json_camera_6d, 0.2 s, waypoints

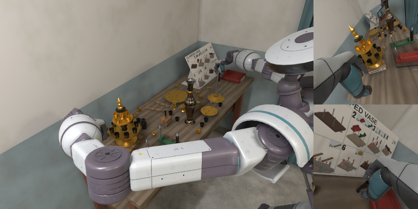R 549 -271 1962, 4 78 62, -35 -57 74, 36, tips 21 30 154, 30 87 155, 6 86 154. L -288 188 1160, 7 83 55, -20 56 -81, 43, tips 21 -26 153, 30 -89 155, 5 -90 155. Base. Camera 983, -7 -83 -56
{"right": {"position": [0.549, -0.271, 1.962], "rotation": [-0.936, 0.250, -0.249, -0.350, -0.569, 0.744], "gripper": 0.036, "thumb": [0.021, 0.030, 0.154], "index": [0.030, 0.087, 0.155], "middle": [0.006, 0.086, 0.154]}, "left": {"position": [-0.288, 0.188, 1.160], "rotation": [0.978, 0.050, -0.204, -0.197, 0.556, -0.808], "gripper": 0.043, "thumb": [0.021, -0.026, 0.153], "index": [0.030, -0.089, 0.155], "middle": [0.005, -0.090, 0.155]}, "base": [0.000, 0.000, 0.000]}

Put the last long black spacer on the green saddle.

{"right": {"position": [0.550, -0.271, 1.962], "rotation": [-0.936, 0.250, -0.249, -0.350, -0.569, 0.744], "gripper": 0.024, "thumb": [0.021, 0.037, 0.154], "index": [0.030, 0.080, 0.155], "middle": [0.006, 0.081, 0.154]}, "left": {"position": [-0.288, 0.188, 1.159], "rotation": [0.978, 0.050, -0.204, -0.197, 0.556, -0.808], "gripper": 0.043, "thumb": [0.021, -0.025, 0.153], "index": [0.030, -0.089, 0.155], "middle": [0.005, -0.089, 0.155]}, "base": [0.000, 0.000, 0.000]}
